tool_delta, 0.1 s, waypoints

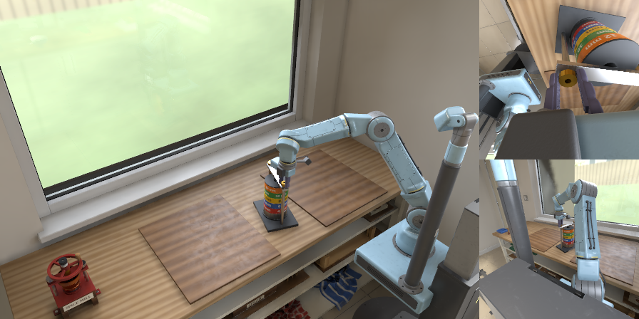R 176 1003 1303, 0 100 -1, -60 1 80, 24. Base. Camera 1241, 0 56 83, 100 1 0

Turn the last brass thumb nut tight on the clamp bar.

R506503500500499575476 B500500500
